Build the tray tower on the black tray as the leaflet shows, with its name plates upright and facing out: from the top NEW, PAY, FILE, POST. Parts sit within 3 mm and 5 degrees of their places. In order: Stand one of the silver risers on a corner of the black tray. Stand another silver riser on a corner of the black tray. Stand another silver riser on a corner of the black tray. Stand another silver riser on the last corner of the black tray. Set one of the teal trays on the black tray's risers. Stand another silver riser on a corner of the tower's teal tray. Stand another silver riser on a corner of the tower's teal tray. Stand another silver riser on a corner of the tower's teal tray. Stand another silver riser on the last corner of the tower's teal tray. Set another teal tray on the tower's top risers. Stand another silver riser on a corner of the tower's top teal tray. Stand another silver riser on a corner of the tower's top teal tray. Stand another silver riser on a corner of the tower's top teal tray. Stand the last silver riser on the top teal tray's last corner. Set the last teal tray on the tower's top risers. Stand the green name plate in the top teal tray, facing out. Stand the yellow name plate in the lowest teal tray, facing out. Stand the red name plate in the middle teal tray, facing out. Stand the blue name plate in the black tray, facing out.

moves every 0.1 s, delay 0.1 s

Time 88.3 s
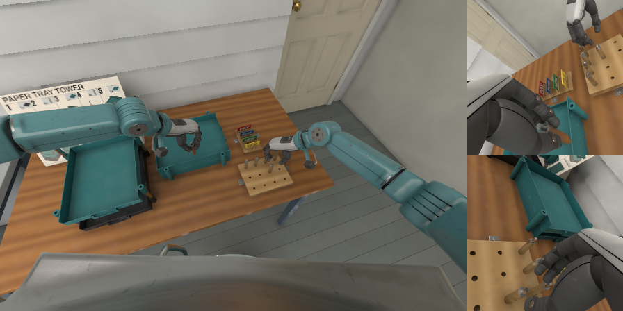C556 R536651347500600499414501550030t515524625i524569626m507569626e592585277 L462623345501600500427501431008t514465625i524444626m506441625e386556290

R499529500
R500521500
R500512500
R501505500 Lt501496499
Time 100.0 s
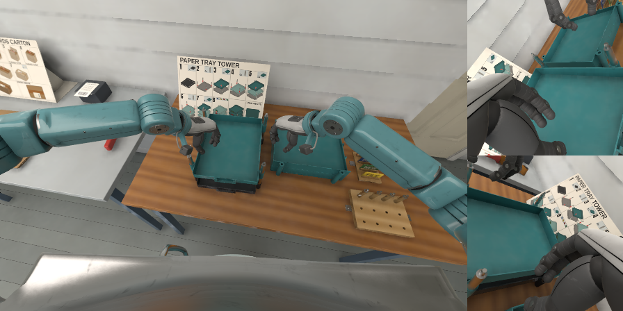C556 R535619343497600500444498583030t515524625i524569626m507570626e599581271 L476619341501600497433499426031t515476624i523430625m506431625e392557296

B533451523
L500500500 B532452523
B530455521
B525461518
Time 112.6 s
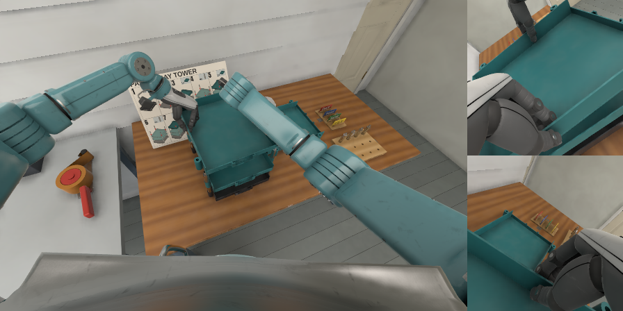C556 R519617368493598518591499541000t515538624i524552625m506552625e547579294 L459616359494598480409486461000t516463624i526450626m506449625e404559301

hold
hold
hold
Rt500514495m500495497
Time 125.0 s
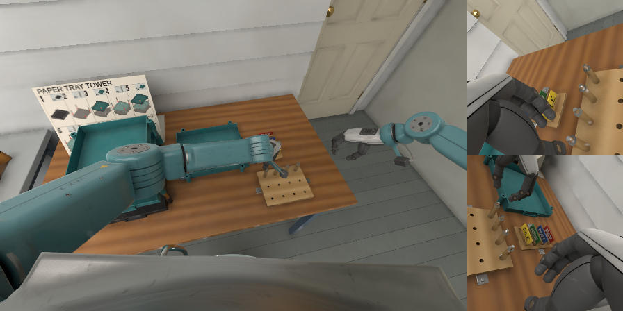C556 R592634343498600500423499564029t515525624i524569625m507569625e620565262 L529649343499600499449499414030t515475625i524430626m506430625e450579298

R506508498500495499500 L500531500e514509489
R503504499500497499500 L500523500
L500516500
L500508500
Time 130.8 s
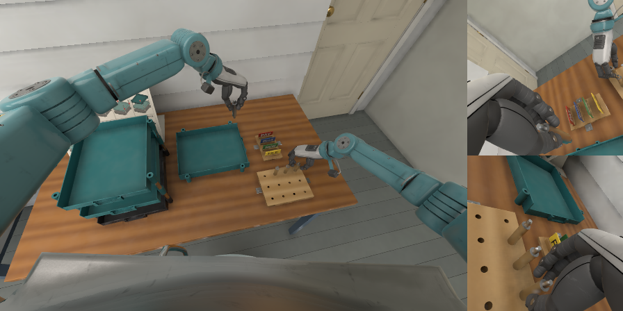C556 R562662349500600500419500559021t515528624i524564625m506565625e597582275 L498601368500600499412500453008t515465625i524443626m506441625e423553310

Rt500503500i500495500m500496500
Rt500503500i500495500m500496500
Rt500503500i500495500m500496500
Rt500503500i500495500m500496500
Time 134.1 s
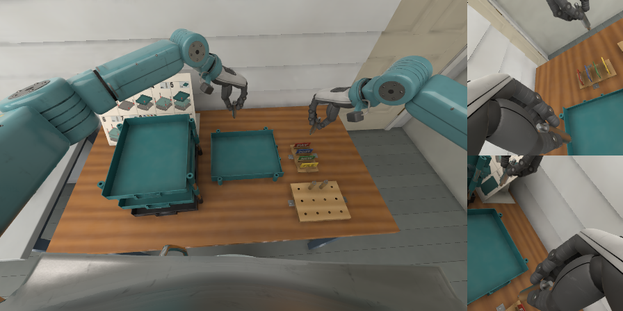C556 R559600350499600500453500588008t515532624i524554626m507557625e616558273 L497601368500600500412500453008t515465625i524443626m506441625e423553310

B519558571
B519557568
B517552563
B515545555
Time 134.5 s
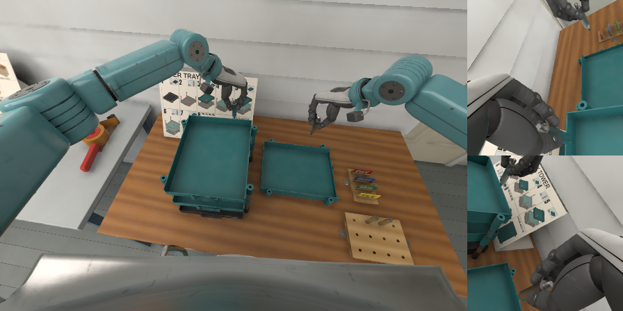C556 R559600349500600500453500588008t515532624i524554626m507557625e617558272 L498601368500600499411500453008t515465625i524443626m506441625e423554309

B513536544
B509526531
B505514518
hold
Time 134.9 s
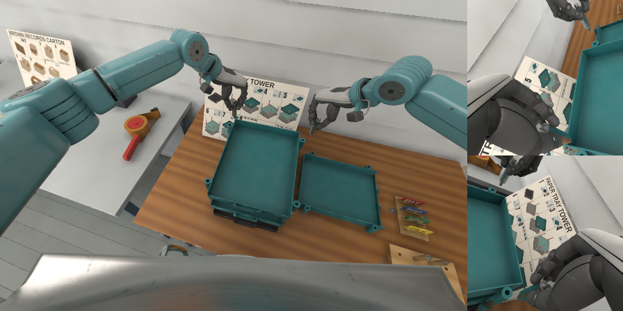C556 R559600349500600500453500588008t515532624i524554626m507557625e617558272 L498601368501600499411500454008t515465625i524443626m506441625e424554309

hold
hold
hold
hold
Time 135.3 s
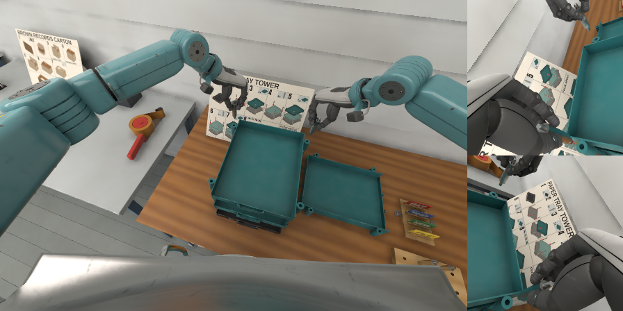C556 R559600350500600500453500588008t515532624i524554626m507557625e616558273 L497600368500600500411500454008t515465625i524443626m506441625e423554310

hold
R501500500
hold
hold
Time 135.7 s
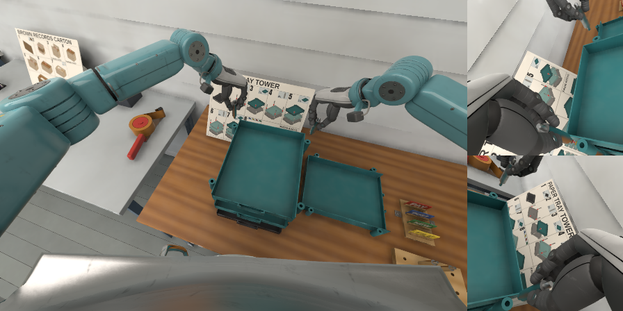C556 R559600350500600500453500588008t515532624i524554626m507557625e616558273 L498600368500600499411500453008t515465625i524443626m506441625e423554310

R499508498 L500508499
R500515496 L500516498
R500516496 L500516498
R500512498 L500512499
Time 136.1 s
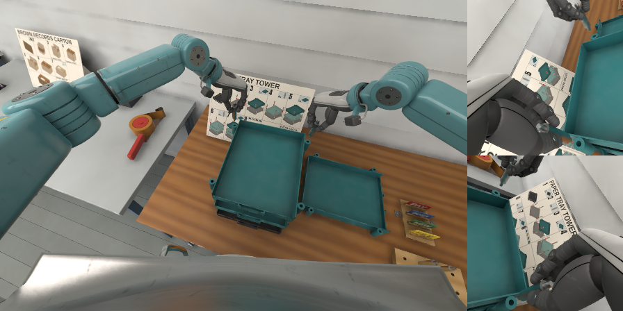C556 R559604349500600500453500588008t515532624i524554626m507557625e617560272 L498604367500600499411500454008t515465625i524443626m506441625e423555309

R500507499
L500502500
R500500500
hold
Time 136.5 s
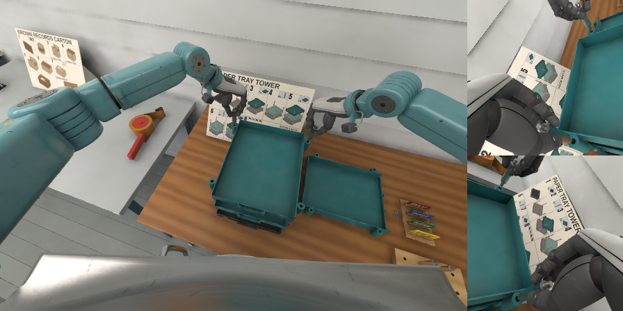C556 R559607348500600500453500588008t515532624i524554626m507557625e616561271 L497607367500600500411500453008t515465625i524443626m506441625e423557309

L500501499
R500501501 L501502499
R500503501 L501504499
R500504501 L501504499
R500504501 L500504500
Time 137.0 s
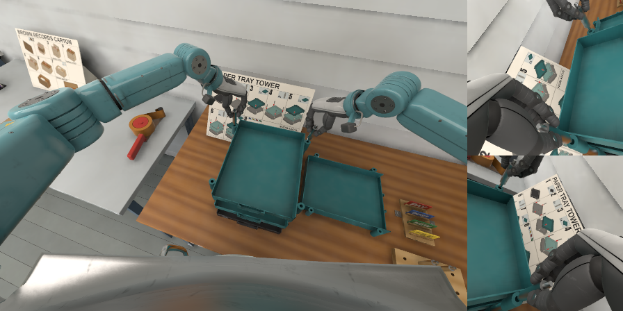C556 R559607349500600500453500588008t515532624i524554626m507557625e616561271 L498608367500600499411500454008t515465625i524443626m506441625e424557309

R500505500 L500504500
R500506499 L500506500
R500507500 L500507499
R500506500 L499506499
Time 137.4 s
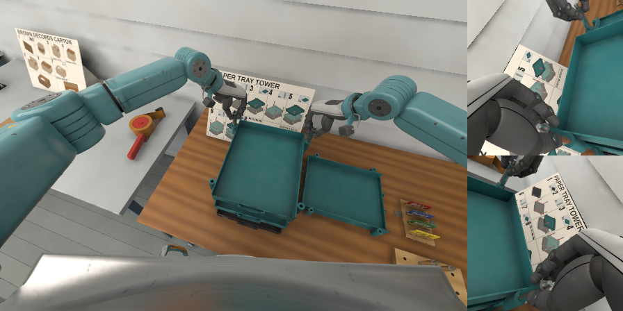C556 R559610349500600500453500588008t515532624i524554626m507557625e616562271 L498610367500600499411500453008t515465625i524443626m506441625e424558308

R500504500 L499504500
hold
hold
hold
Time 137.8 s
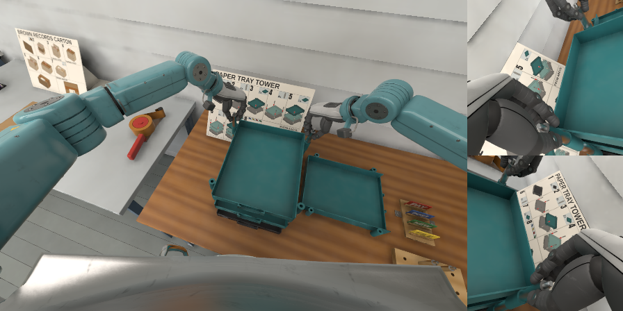C556 R559612349500600500453500588008t515532624i524554626m507557625e616563271 L498612367500600499411500454008t515465625i524443626m506441625e424559308

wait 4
Rt500502500i500499500m500499500 Lt501498500i500501500
Rt500501500i500499500m500499500 Lt500499500i500501500m500501500
Rt500499500i500501500m500501500 Lt500501500i500499500m500499500
Rt500498500i500502500m500502500 Lt500502500i500498500m500498500
Rt500497500i500503500m500503500 Lt500503500i500497500m500497500
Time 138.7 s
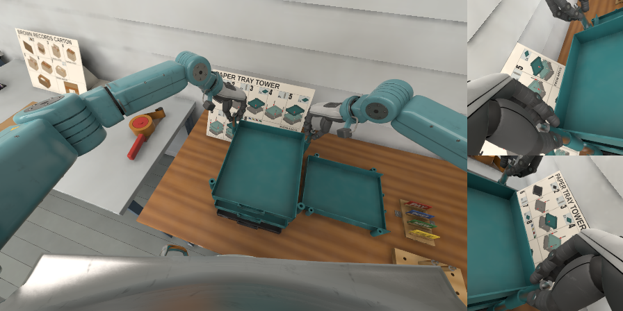C556 R559612349500600500453500588009t515532625i524554626m507557626e616563271 L498612367500600500411500454009t516466625i524443626m506440626e424559308

Rt500497500i500503500m500503500 Lt500503500i500497500m500497500
Rt500492500i500512500m500509500 Lt500508500i500491500m500492500
Ri500512500m500509500 Lt500508500i500490500m500492500
Rt500497500 Lm500495500
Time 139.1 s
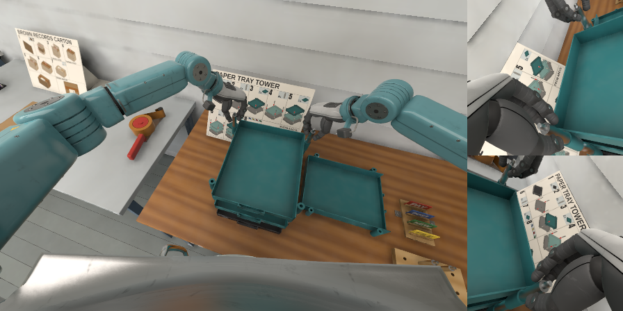C556 R559612349500600500453500588019t515527625i524560626m507563626e616563271 L498612367500600499411500453019t515470625i524438626m506435625e424559308

hold
hold
hold
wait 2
R501494499 L500494500
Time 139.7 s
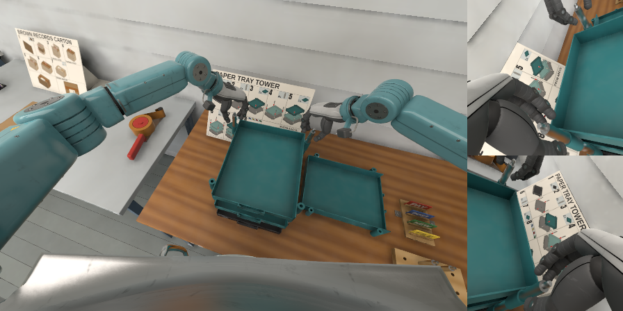C556 R559612349500600500453500588030t515524625i524569626m507569626e616563271 L498612367500600499411500453031t515476625i524430626m506430625e424559308

R501484499 L500483500
R500475500 L500474500
R500471500 L500471500
R500474500 L500474500
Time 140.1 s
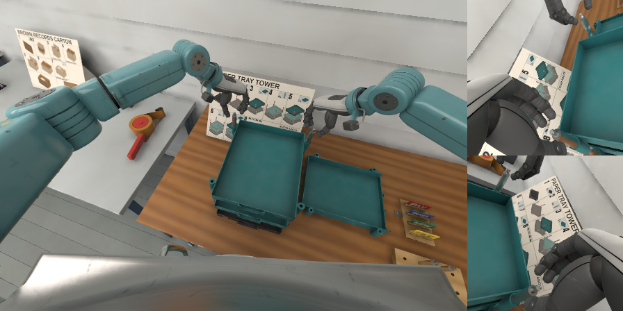C556 R559604348500600500453500588030t515524625i524569626m507569626e617560271 L498604367500600500411500453031t515476625i524430626m506430625e423557309

R500480501 L500479500
R500488500 L500488500
L500495500
R500499500
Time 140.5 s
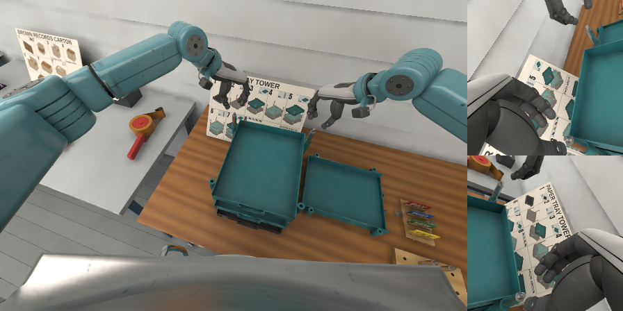C556 R559596348500600500453500588030t515524625i524569626m507569626e617557272 L497596367500600500412500453031t515476625i524430626m506430625e422553310

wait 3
B500499499
B498494493
B495485482
R502500499500500500500 B491474469
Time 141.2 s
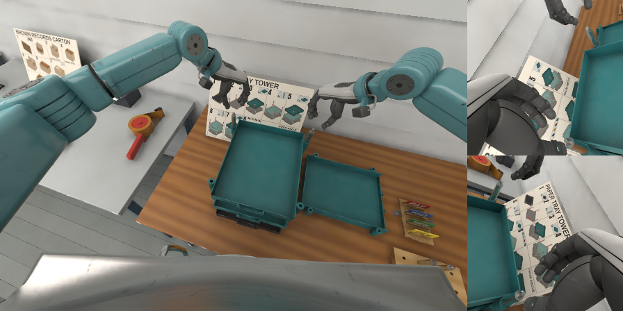C556 R559596348500600500453500588030t515524625i524569626m507569626e618557272 L498597367501600499411500453031t515476625i524430626m506430625e423553310

B487464458
B484456448
B481450439
B478445433
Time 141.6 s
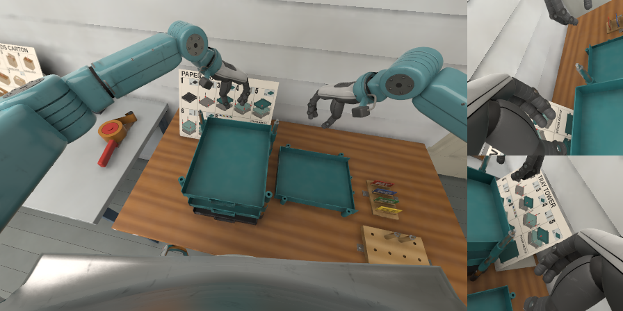C556 R559596348500600500453500588030t515524625i524569626m507569626e617557272 L498597367501600499411500454031t515476625i524430626m506430625e422553310

B477441429
B477440428
B477442428
B478444432
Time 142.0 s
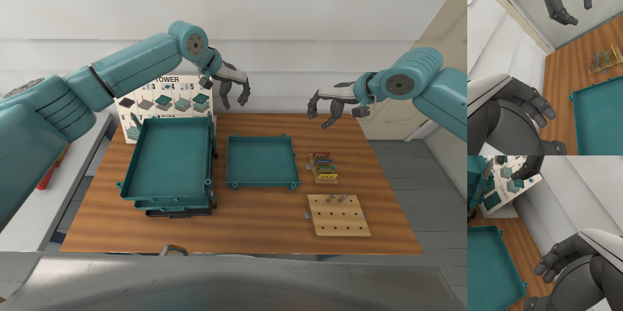C556 R559596348500600500453500588030t515524625i524569626m507569626e617557272 L498596367500600499411500454031t515476625i524430626m506430625e422552310

L498499499501500500500 B480448437
B482455445
B486463454
B490471465
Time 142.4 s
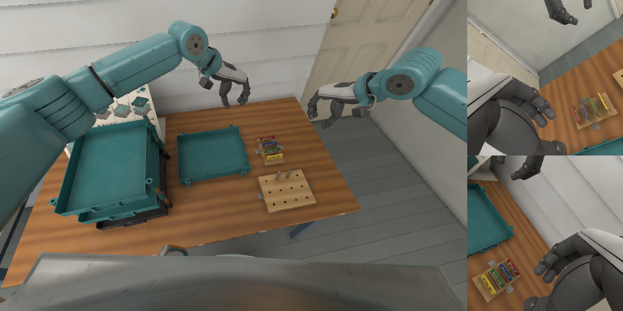C556 R559596348499600500453500588030t515524625i524569626m507569626e616557272 L497596367500600500411500454031t515476625i524430626m506430625e421552310

B494481477
B497492490
hold
hold
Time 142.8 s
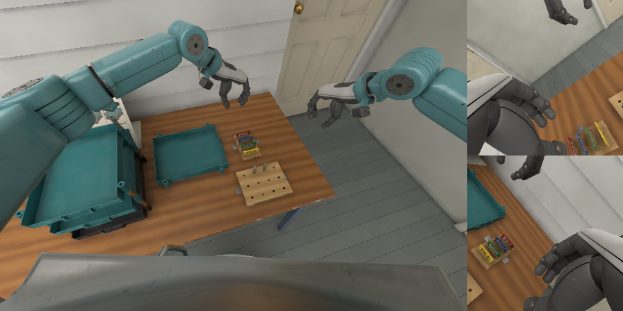C556 R559596348499600500453500588030t515524625i524569626m507569626e616557273 L497596367500600500411500454031t515476625i524430626m506430625e421552310

hold
hold
hold
hold
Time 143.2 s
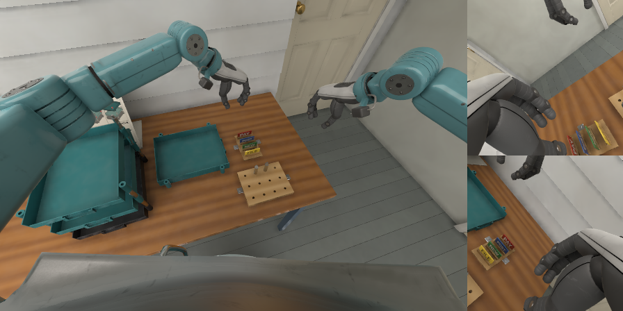C556 R559596348500600500453500588030t515524625i524569626m507569626e617557272 L497596367500600500411500454031t515476625i524430626m506430625e422552310

hold
R506510499500497500500 L505510496500496500500
R514521497500493500500 L511522490500491500500
R521531495500489500500 L516533485500487500500
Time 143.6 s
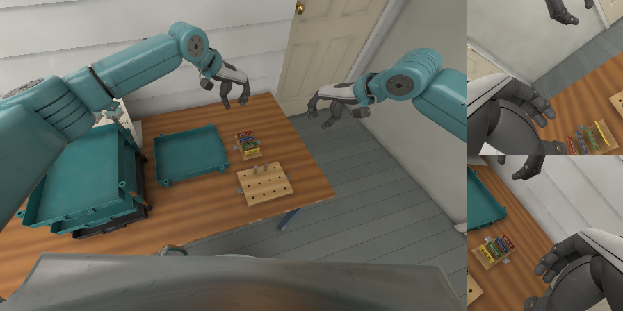C556 R560598348500600500451500587030t515524625i524569626m507569626e618558272 L498598366500600500413500452031t515476625i524430626m506430625e422553310

R524537495500486500500 L519540482500484500500
R526541495500485500500 L521544481500482500500
R527542495500485500500 L521544481500482500500
R527542494500485500500 L521544480500482500500
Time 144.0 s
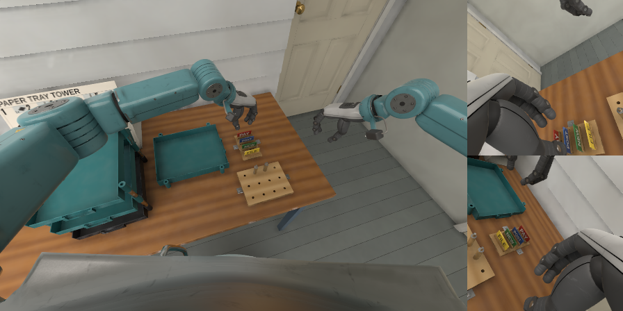C556 R569613346500600500435500576030t515524625i524569626m507569626e620560266 L506614359500600500426500433031t515476625i524430626m506430625e425562307

R525541494500485500500 L521544480501482500500
R522535495501487500500 L520545481501482500500
R518528497501489499500 L519545483500483500500e528526484
R514521498500492499500 L514548487500488500500e526522484
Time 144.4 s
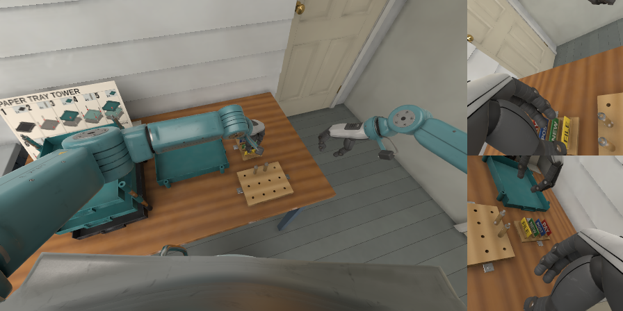C556 R580630344499600500421500561030t515524625i524569626m507569626e618565264 L515634350500600500446500416031t515476625i524430626m506430625e435575302

R509515498500495500500 L509549492501493500500e523519484
R505507499500497500500 L503544496
R501502500 L500536499
L499527500
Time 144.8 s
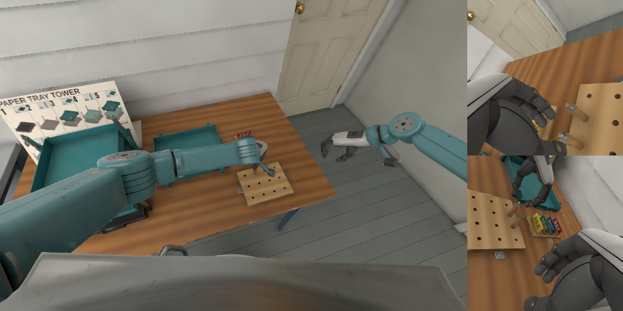C556 R585637343499600500416500554030t515524625i524569626m507569626e616568265 L519654346500600500457500410031t515476625i524430626m506430625e445583295

L500519500
L500509500
L500503500
hold
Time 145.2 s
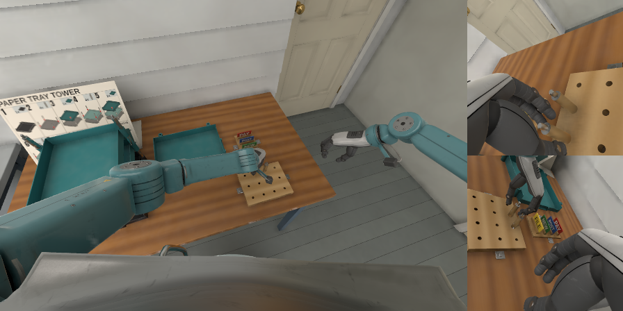C556 R584637343500600500416500554030t515524625i524569626m507569626e616568265 L519662346500600500457500410031t515476625i524430626m506430625e449586292

hold
Lt500494500i499505500m500503500
Lt500492500i499507500m500505500
Li500507500m500505500
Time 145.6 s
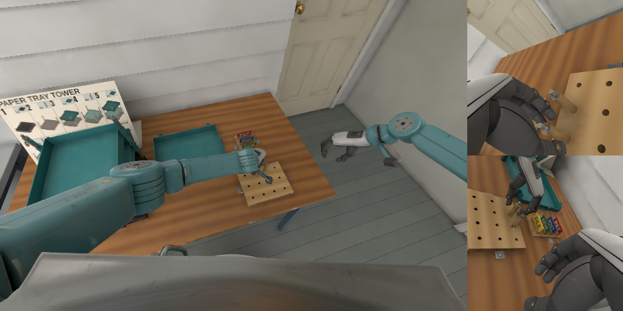C556 R585637343500600500416500554030t515524625i524569626m507569626e616568265 L519662346500600500457500410026t515473625i524433626m506432626e449586292

Lt500493500i500507500m500506500
Lt500494500i500507500m500506500
Lt500494499i500507499m500506499
Lt500495499m500506499
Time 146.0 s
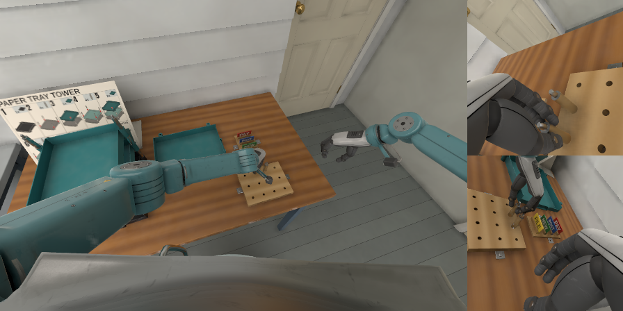C556 R585637343500600500416500554030t515524625i524569626m507569626e616568265 L519662346500600500457500410010t515465625i524441626m506440626e449586292

Lt500498499i500501499m500503500
Lt500495499i499503499m500500499
Lm500500499
L500498500
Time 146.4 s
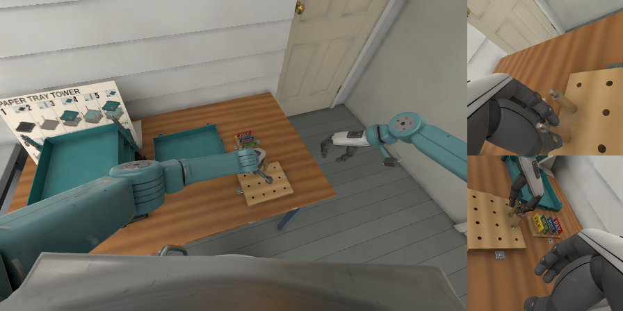C556 R585637343500600500416500554030t515524625i524569626m507569626e616568265 L519662346500600500457500410008t515465625i524442626m507441625e449586292

L500487500
L500474500
L499460501
L498451500e480483516
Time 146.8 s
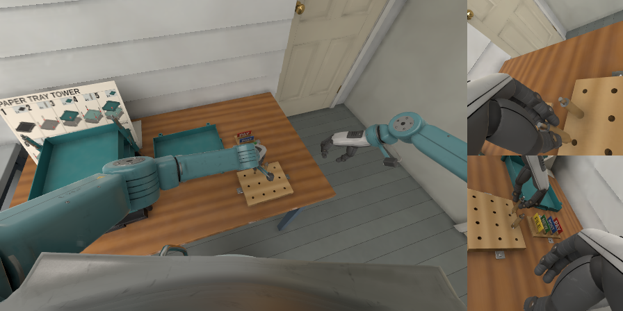C556 R585637343500600500416500554030t515524625i524569626m507569626e616568265 L519655346500600501457500410008t515465625i524442626m507440625e446585294

L490448502499502500500
L480452503499505500500
L467459504500509500500
R498500500 L459466505500511500500
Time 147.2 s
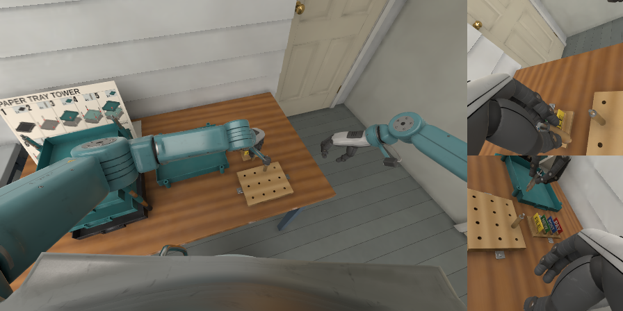C556 R584637343500600500416500554030t515524625i524569626m507569626e616568265 L513633347500600501452501412008t515465625i524442626m507440625e435577300

R488501501 L455469506499512500500e450476504
R476502502 L455469506499512500500t502496498e452473501
R463503504 L454469506499512500500
R454504506 L454469506499512500500
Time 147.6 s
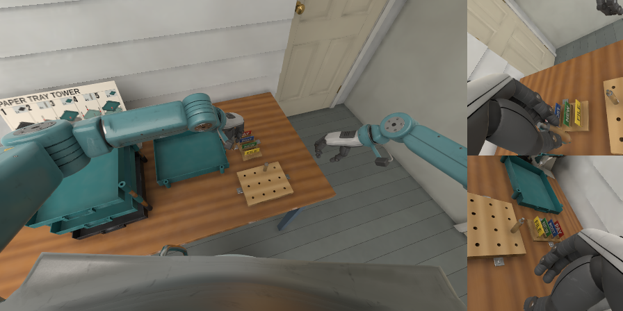C556 R575638344500600500416500554030t515524625i524569626m507569626e614570268 L492618350500600501436501423008t515465625i524442626m507440625e409565301

R450505506500499500500 L454469506499513500500
R449505505e483507517 L456470507499512500500
R449505505 L461473506499510500500
R450505506 L468478505500509500500
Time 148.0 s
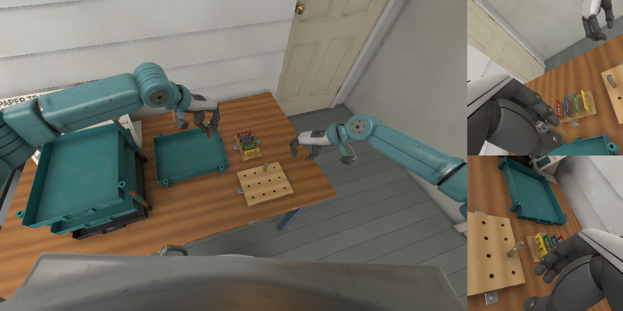C556 R556640346500600500415500553030t515524625i524569626m507569626e608573273 L475607352500600500425500434008t515465624i524442626m507441625e397558298

R450506506 L477484503500506500500
R452510505 L484490502499504500500
R462523504 L492494502
R475535503500499500500
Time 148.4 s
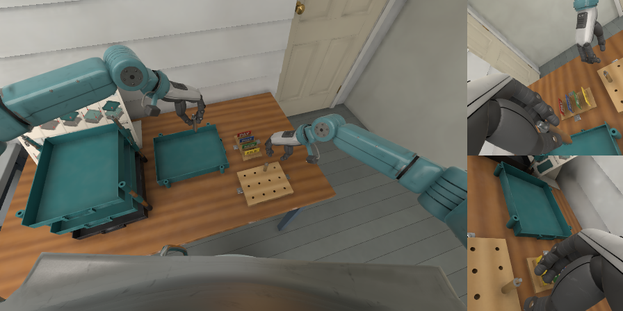C556 R535644349500600500415500553030t515524625i524569626m507569626e597577280 L466601353500600500419500441008t515465624i524442626m507441625e390553295

R488538501 L500500500500500500500
R496534500501500500500
R500526500
R500518499
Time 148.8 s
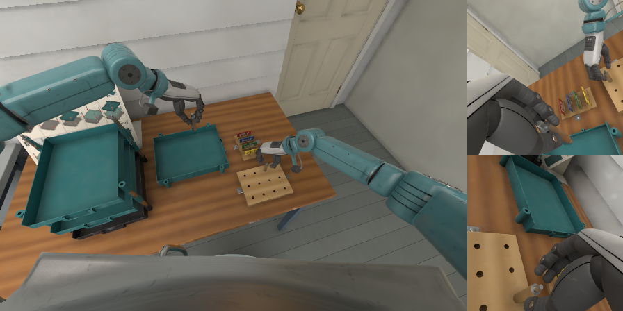C556 R530659349500600499415500552030t515524625i524569626m507569626e586584282 L466600353501600500419500441008t515465624i524442626m507441625e390553295

R500509500
hold
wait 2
Rt500506500i500493500m500494500
hold
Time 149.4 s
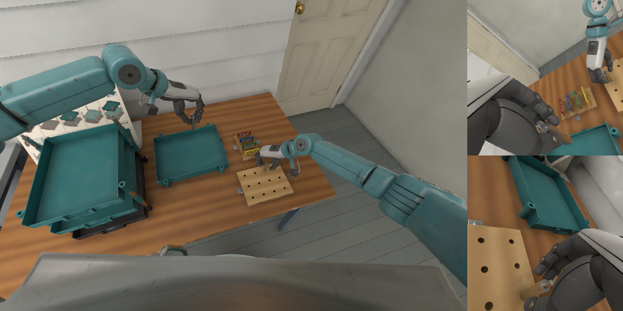C556 R530662349500600500415500552030t515524625i524569626m507569626e584586282 L466600353500600500419500441008t515465624i524442626m507441625e390553295

Rt500506500i500493500m500494500
Rt500505500i500493500m500494500
Rt500504500i500493500m500494500
Rt500505499i500493499m500494499
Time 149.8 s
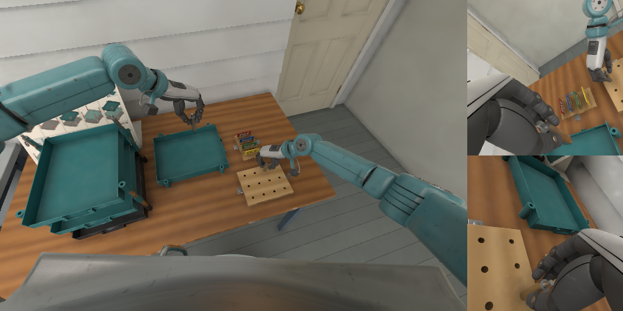C556 R530662349500600500415500552015t515531625i524560626m507562626e584586282 L466601353500600500419500441008t515465624i524442626m507441625e390553295

Rt500505500i500492499m500494499
Rt500503499i499498499m500498499
R500493500
R501482500
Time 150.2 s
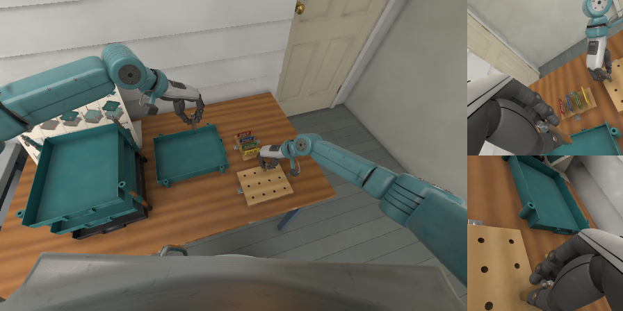C556 R530662349500600500415500552007t515533625i525553626m507557626e584586282 L466600353501600500419500441008t515465624i524442626m507441625e390553295

R501468501
R500456501e521481504
R500450499500501500500
R500448497499503500500
